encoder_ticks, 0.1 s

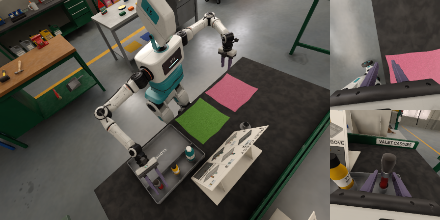R joints 108 102 -129 94 -138 15 -132, 495 -659 75, 81 -25 -52, -30 -95 0, 53. L joints 92 81 -92 121 -91 88 -61, 367 367 82, 2 0 -100, 98 -19 2, 48. Torso joints 339. Base. Camera 779 -655 1044, -49 35 -80, 77 60 -21
3279,3208,584,3122,479,2223,541,53,3090,2971,996,3426,1011,3051,1355,48,339,0,0,2048

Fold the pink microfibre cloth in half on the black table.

3279,3209,585,3123,480,2223,540,53,3090,2971,996,3426,1011,3051,1355,44,339,0,0,2048
